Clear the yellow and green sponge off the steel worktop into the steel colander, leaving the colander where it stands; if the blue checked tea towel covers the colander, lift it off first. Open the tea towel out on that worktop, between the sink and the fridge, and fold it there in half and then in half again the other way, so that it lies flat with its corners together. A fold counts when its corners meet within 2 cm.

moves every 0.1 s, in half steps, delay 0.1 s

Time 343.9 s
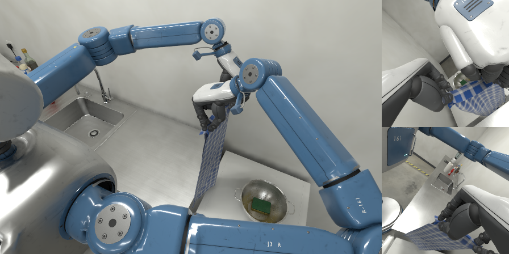C546 R516637383499600500417499555000t519546676i532564676m504565676r486561579l469560572e581605271 L543635413500600499417501555000t525452676i533431678m508434676r486439580l469440572e413597446

hold
hold
hold
L496498502
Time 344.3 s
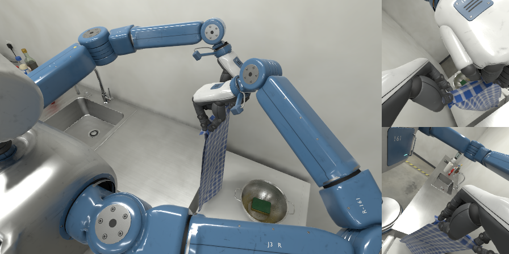C546 R516637383499600500417499555000t519546676i532564676m504565676r486561579l469560572e581605271 L543635413500600499417501555000t525452676i533431678m508434676r486439580l469440572e413597446

hold
hold
hold
hold
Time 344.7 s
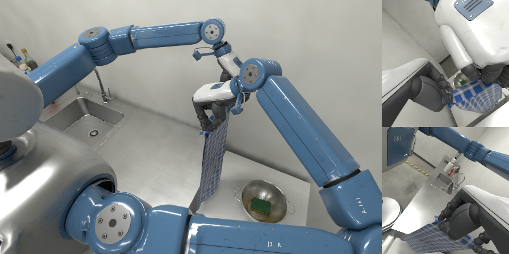C546 R516637383499600500417499555000t519546676i532564676m504566676r486561579l469560572e581605271 L543635413500600499417501555000t525452676i533431678m508434676r486439580l469440572e413597446

hold
hold
hold
hold
